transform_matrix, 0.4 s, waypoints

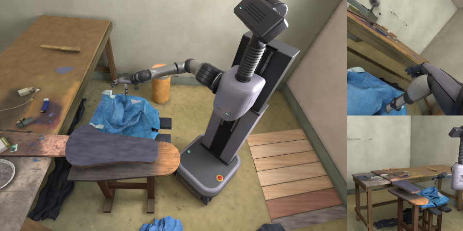R 316 -606 709, 40 -18 -90, 43 -83 36, 81, tips 12 -10 103, 18 89 104, 4 89 106, -11 90 102. Camera 768 225 1548, -51 -41 -76, -70 71 8
matrix: 0.807 0.431 0.405 0.316 0.532 -0.827 -0.180 -0.606 0.257 0.361 -0.896 0.709; gripper: 0.081; thumb: 0.012 -0.010 0.103; index: 0.018 0.089 0.104; middle: 0.004 0.089 0.106; ring: -0.011 0.090 0.102

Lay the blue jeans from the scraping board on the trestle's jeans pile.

matrix: 0.806 0.434 0.403 0.304 0.534 -0.827 -0.177 -0.568 0.256 0.358 -0.898 0.796; thumb: 0.013 -0.011 0.104; ring: -0.010 0.090 0.102
